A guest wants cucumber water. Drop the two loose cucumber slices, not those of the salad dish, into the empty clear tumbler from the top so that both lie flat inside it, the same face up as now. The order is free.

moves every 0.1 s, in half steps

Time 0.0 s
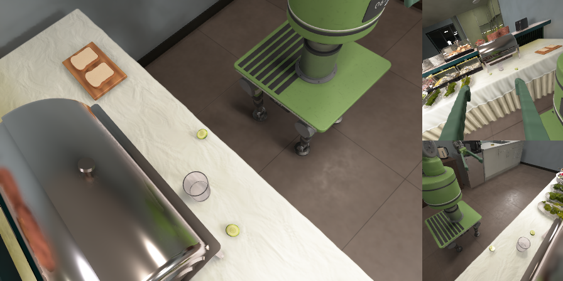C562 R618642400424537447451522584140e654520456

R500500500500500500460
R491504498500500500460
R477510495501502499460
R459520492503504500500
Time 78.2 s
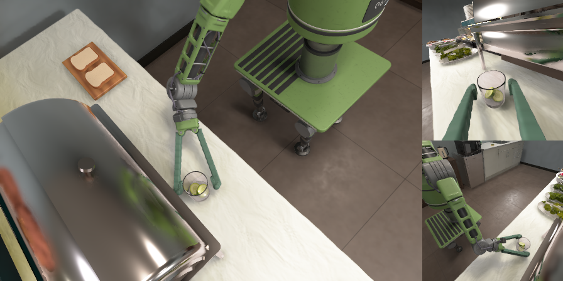C562 R455719317509545411400500490101e505612426

hold
hold
R500500500500500500466
hold
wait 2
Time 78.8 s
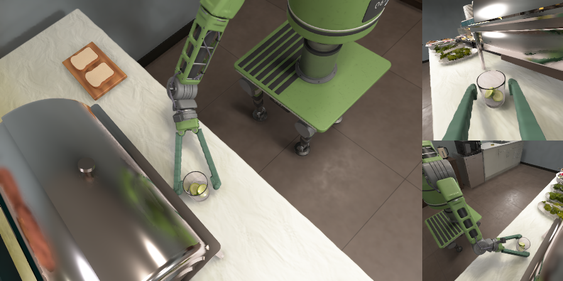C562 R455719317509545411400500491100e505612426

hold
hold
hold
hold
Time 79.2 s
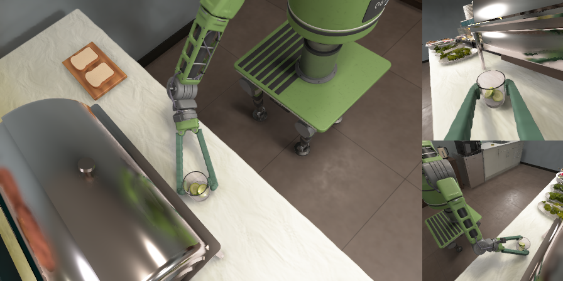C562 R455719317509545411400500491080e505612426

hold
hold
hold
hold
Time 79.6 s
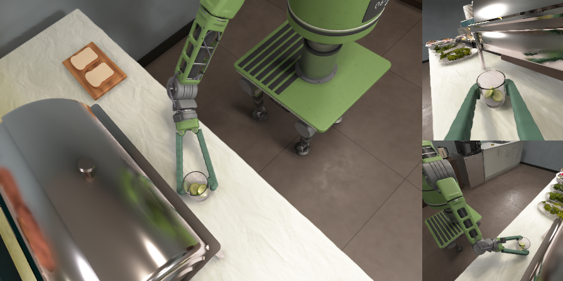C562 R455719317509545411400500491079e505612426

R500490500
R500478500501502499500
R499468499501506487500
R499468499503514470500
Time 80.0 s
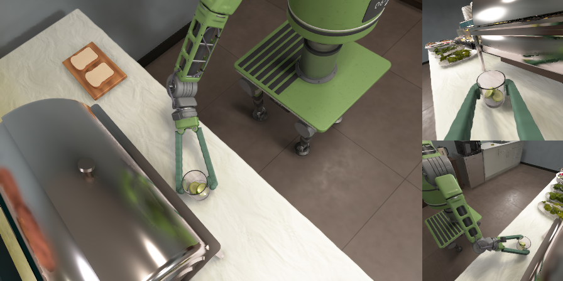C562 R455715317508545411400504493079e504608426

R500478500506528443500
R500490500510540422500
R500498500509546413500
R500500500509546413500
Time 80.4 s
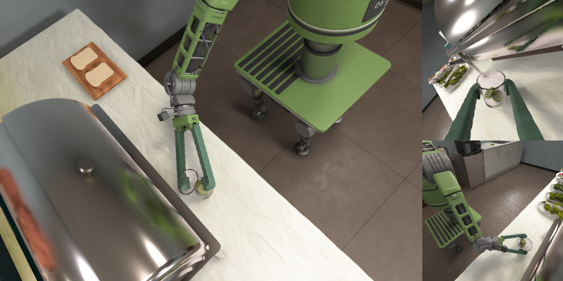C562 R455713317509546411418554520079e504605426

R500498500507540425500
R499498501508530442500
R499498501504518466500
R500498500
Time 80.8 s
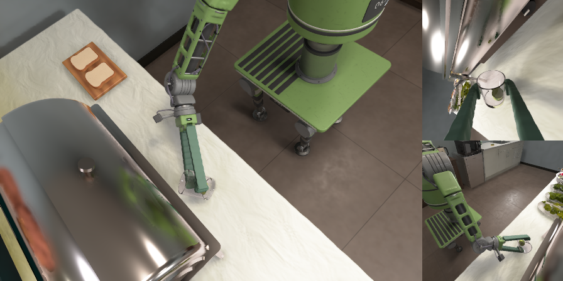C562 R455713317508546411455581537079e504605426

hold
hold
R500498500498488520500
R500498500496476545500
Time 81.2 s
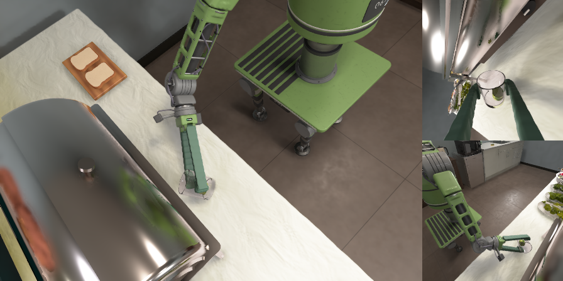C562 R455713317508546411449578536079e504605425

R499500501491464568500
R501498501491458581500
R501498501491456584500
R500500500490458578500
